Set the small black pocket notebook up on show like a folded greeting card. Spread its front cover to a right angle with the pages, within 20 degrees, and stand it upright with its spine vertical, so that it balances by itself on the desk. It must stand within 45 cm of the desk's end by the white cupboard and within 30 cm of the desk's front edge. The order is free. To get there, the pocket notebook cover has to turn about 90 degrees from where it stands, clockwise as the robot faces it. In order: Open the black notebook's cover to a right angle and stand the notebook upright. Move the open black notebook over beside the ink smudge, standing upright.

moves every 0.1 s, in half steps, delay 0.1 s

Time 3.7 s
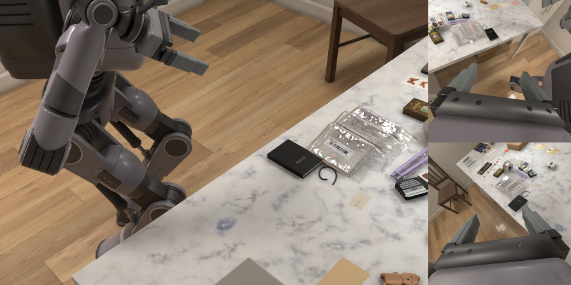C540 R487643492579556524517517403094e411671455 L513640585502567426400497494094e499653676

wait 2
R502502501
R502504499504502501500
R505506497505502504500e506504500
R507508496507502504500e514506502
R511510497507504504500e512508501
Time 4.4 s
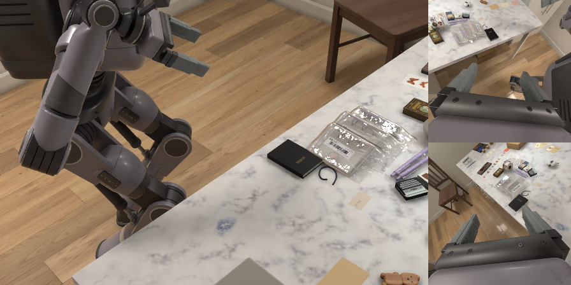C540 R487644492579556524516520403094e411672455 L513640585502567426400497494094e499653676

R514512496508506507500e513508500
R516516496510506507500e514508502
R518520497512506510500e516512503
R520522497514506510500e520514504
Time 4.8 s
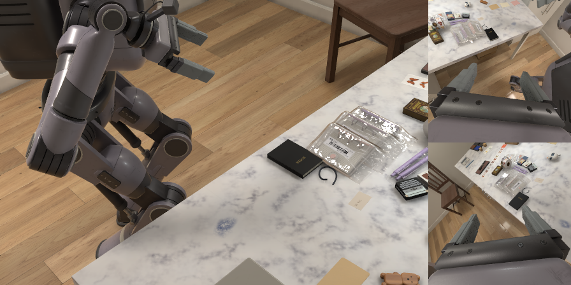C540 R490647491577558525511526404094e414674455 L513639585502567426400497494094e499653676

R521524498513506512500e522514502
R523526500515506513500e526514504
R526530504514506515500e528514504
R527532506514508515500e530514505
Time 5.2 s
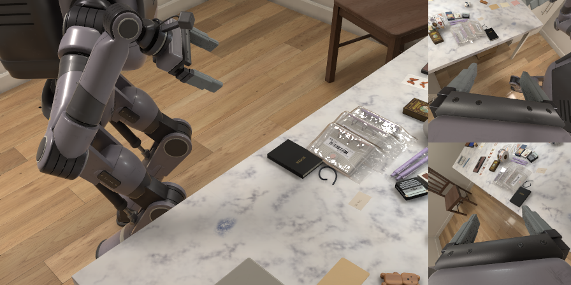C540 R495652491573562529505537407094e419676456 L513640585502567426400497494094e499653676

R529534509514508517500e532512505
R532536512511508518500e536512504
R533538514511508518500e539512508
R532540518511508520500e539510508
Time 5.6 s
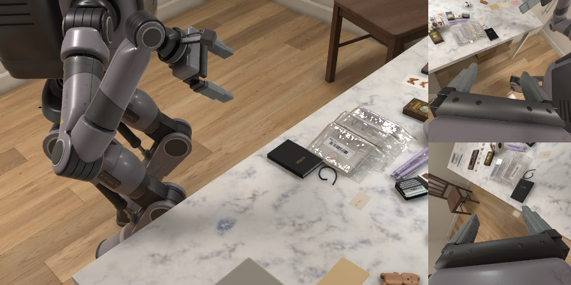C540 R502659493566568532495546412094e426679457 L513639585502567426400497494094e499653676

R532540520508508521500e542506506
R532542524504508520500e546504507
R532542526502508521500e544504507
R531542528500508521500e547500510
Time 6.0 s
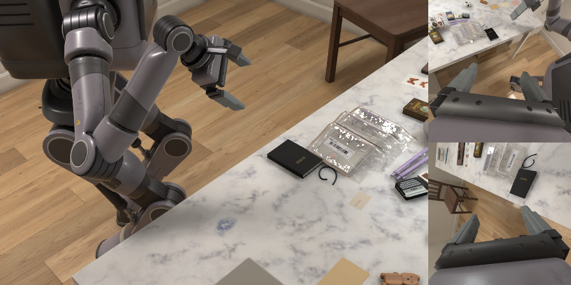C540 R509668498557575533483550415094e435681458 L513640585502567426400497494094e499653676

R529542527498508520500e547498512
R527542527496510520500e547494512
R526540526492510521500
R524540526488510519500
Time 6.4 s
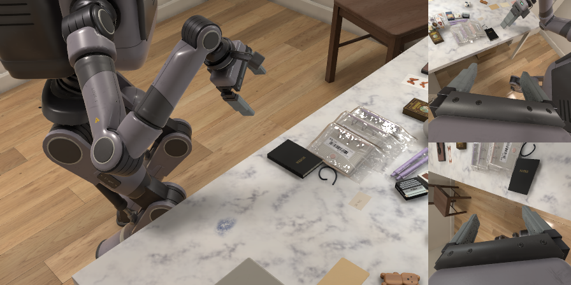C540 R515676504547584528470545416094e445680461 L513639585502567426400497494094e499653676

R522538523487510517500e545484509
R521536521483510514500e541480508
R519534514481512513500e541478510
R517532511480512511500e539478509
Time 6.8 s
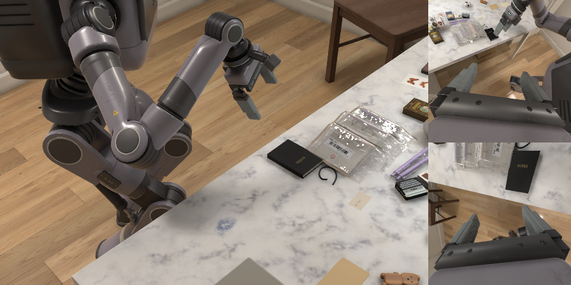C540 R521684509537592516458532415094e455677463 L513640585502567426400497494094e499653676

R517528505477512508500e537476509
R516524501475512507500e537474509
R516520496475514505500e535472510
R515518492476514503500e531472509
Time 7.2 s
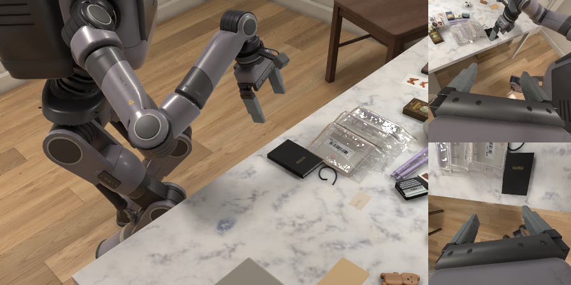C540 R525690511531595497449514415094e463672465 L513640585502567426400497494094e499653676

R514514489475512501500e527472508
R513512485475512499500e525472507
R512508481476512497500e521474506
R513504479476512497500e519474506
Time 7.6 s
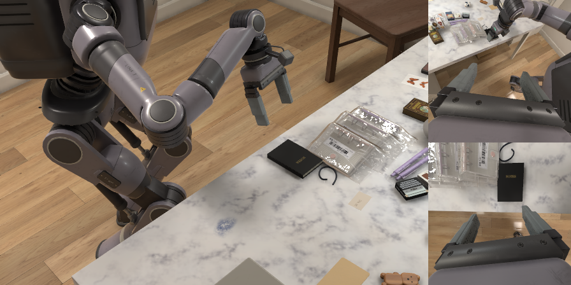C540 R528694508528593476440498420094e469666467 L513640585502567426400497494094e499653676

R510500480476512495500e519474508
R510500480479510494500e515478506
R508498479481508494500e513480506
R508496479483508495500e510482503
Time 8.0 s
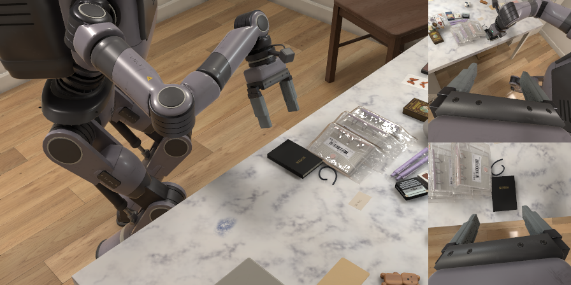C540 R530694504529586458433487427094e473661468 L513639585502567426400497494094e499653676

R507496483487508496500e510480503
R506496485488506497500e508484502
R506496487488504497500e506488502
R503496490492504498500e504490501
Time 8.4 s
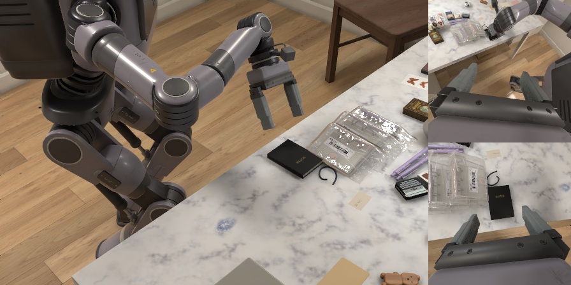C540 R532693500529580447429481432094e475657469 L513640585502567426400497494094e499653676

R502498494494502498500
R501500496
hold
hold
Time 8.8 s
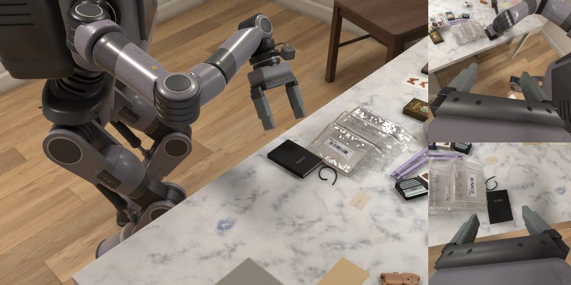C540 R532693499529577443427479435094e476655469 L513639585502567426400497494094e499653676

hold
R516514496498500506460e508494507
R531530493495498511460e522486519
R538542492492496514460e525482522
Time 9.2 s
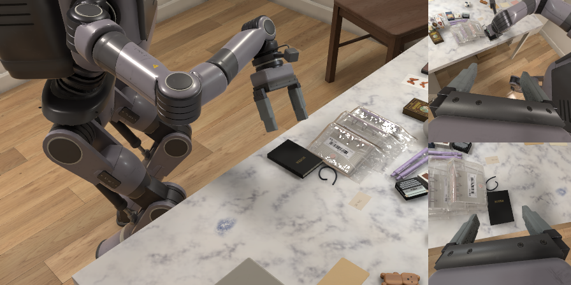C540 R535695498527577442428476435094e477655470 L513639585502567426400497494094e499653676

R532548491494496515500e526492526
R521544494
R509534498499498502475
R502518501
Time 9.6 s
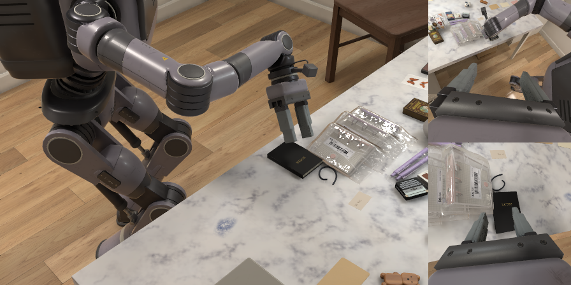C540 R540704496522577440432468435041e481654474 L513640585502567426400497494094e499653676

R500506500
hold
hold
hold
R500504500
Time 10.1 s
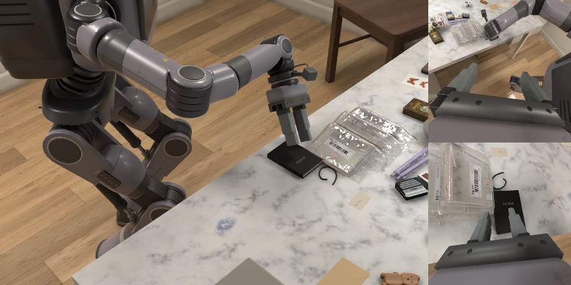C540 R540706496522577440432468434040e481655475 L513640585502567426400497494094e499653676

R500510500
R500512500
R499512502
R499512502499500502500
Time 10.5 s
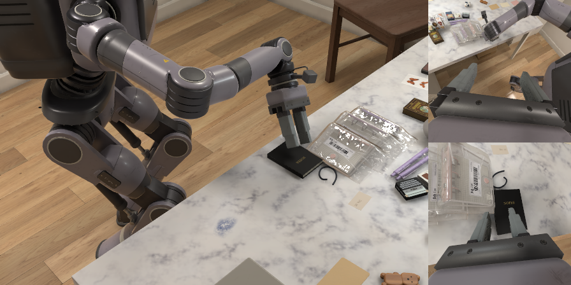C540 R540708496522577440432468434040e481655475 L513640585502567426400497494094e499653676

R500512500
R500500500500500500500
hold
hold
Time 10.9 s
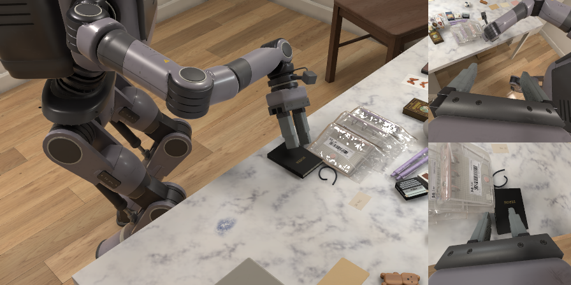C540 R540708497522577440432468434040e481656475 L513640585502567426400497494094e499653676

hold
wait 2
R486498485
R473496471
R472494469500498500500
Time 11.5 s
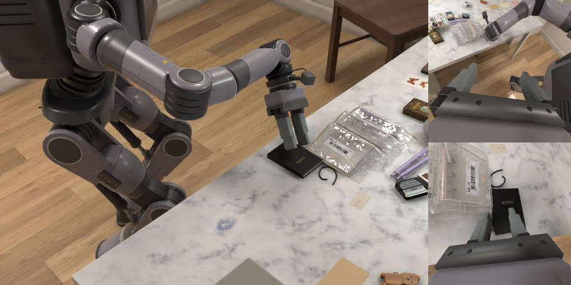C540 R539708495522577440432468434040e480656474 L513640585502567426400497494094e499653676

R478490477499496502500
R481480480501496502500
R482468478503496503500
R482458476503496503500
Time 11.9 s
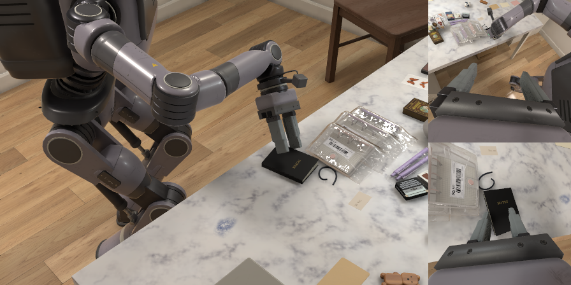C540 R534705489523577441434467432040e475654468 L513640585502567426400497494094e499653676

R482454476505498506500
R479456473508498507500
R476460468513498506500
R478470462520498502500
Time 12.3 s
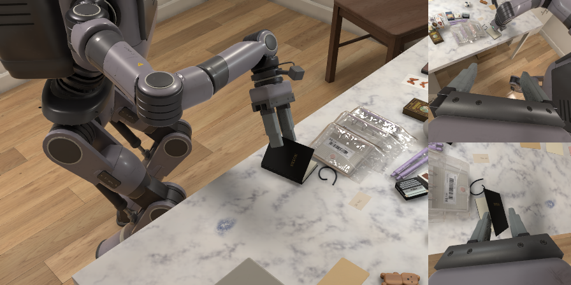C540 R529695484521581445437469429040e468649462 L513640585502567426400497494094e499653676

R483484459526498497474
R495496467531496495500
R509504478533496495500
R516508482534498498500
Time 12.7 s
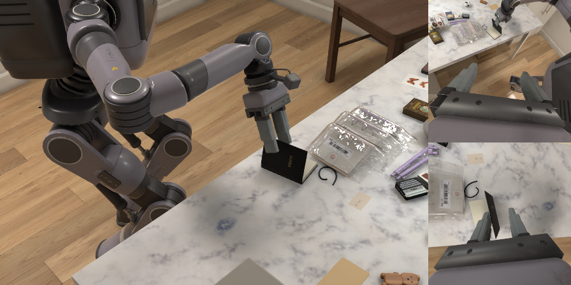C540 R527692476524590463439485423040e456647455 L513639585502567426400497494094e499653676

R517506484534502499500
R511502491521502500500
hold
hold
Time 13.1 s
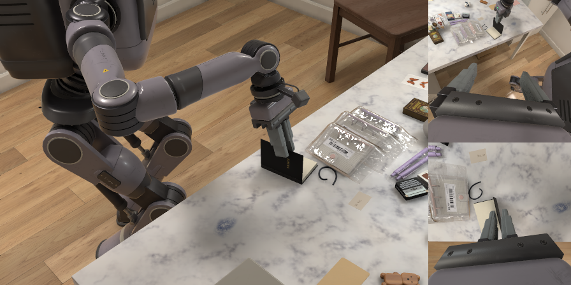C540 R530693474524595481439500421014e451647453 L513640585502567426400497494094e499653676

R500500500500500500500
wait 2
R503508497505500506500
R506516495511500512500
R507522496514500517500
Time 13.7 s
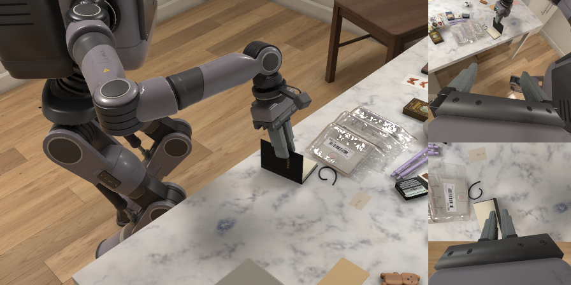C540 R530694474522596483439500421014e451647453 L513639585502567426400497494094e499653676

R505524497515500519500
R502524499517500522500
R501520498517500522500
R500512500512500516500
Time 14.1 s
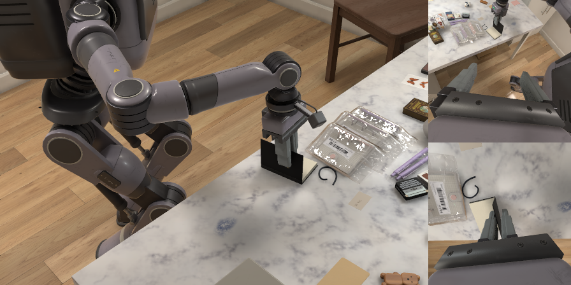C540 R531699473507600495439500421014e457648455 L513639585502567426400497494094e499653676

R500504500507500511500
hold
R500498500502500501500
hold
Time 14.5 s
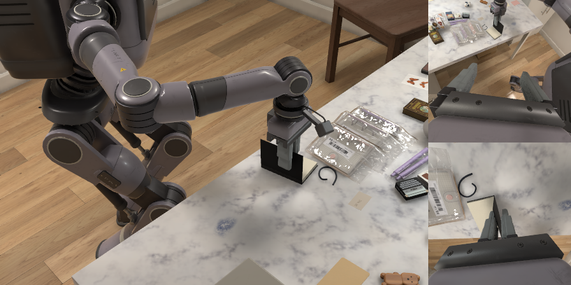C540 R531700473500600500439500421014e460649457 L513640585502567426400497494094e499653676

R500500500500500500486
hold
hold
hold
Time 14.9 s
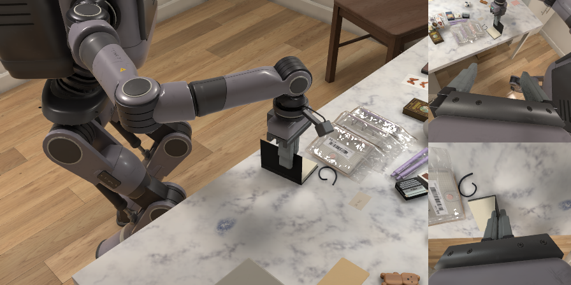C540 R531700473500600500439500421005e460649457 L513640585502567426400497494094e499653676

hold
hold
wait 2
R499492498494498492500
R497484495486496483500
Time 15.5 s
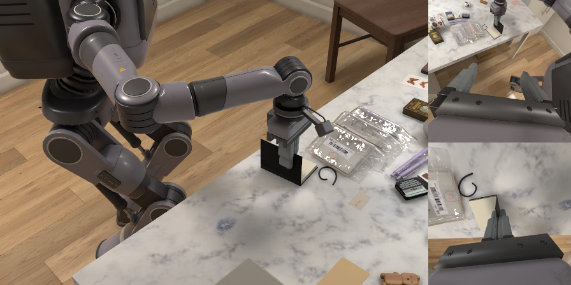C540 R531700473501600500439500421005e460649457 L513640585502567426400497494094e499653676

R495478490482492476500
R496476484481488473500
R498478479481484473500
R497480476480482475500
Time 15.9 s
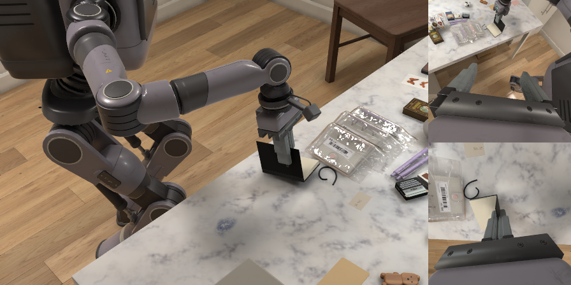C540 R530696470519597487444500417005e453647453 L513639585502567426400497494094e499653676

R495480474480482477500
R496482472480480477500
R496484470482478478500
R495484467482476478500
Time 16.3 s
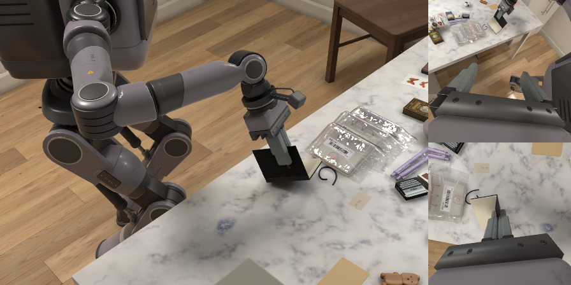C540 R530692465538589477456496410005e442646450 L513640585502567426400497494094e499653676

R491486466482476476500
R491486466484476476500
R489488466486476477500
R490488464486476477500
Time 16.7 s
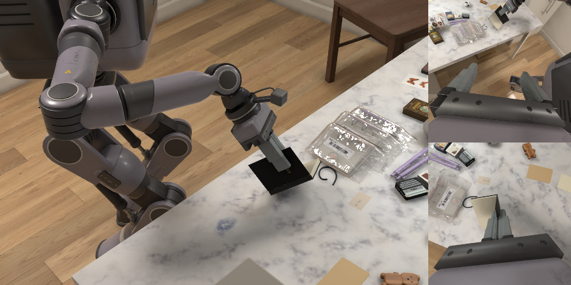C540 R528689457557578475472491405005e429644448 L513639585502567426400497494094e499653676

R488490463487476475500
R486492463487476475500
R484492464488476476500e437488508
R484492464488474476500e443490510
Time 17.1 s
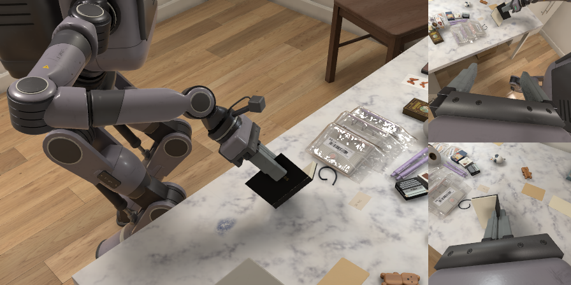C540 R526687449574564480487485402005e415641449 L513640585502567426400497494094e499653676

R484494462491474474500
R482496463491476472500
R482496468493480473500
R484494470495482475500
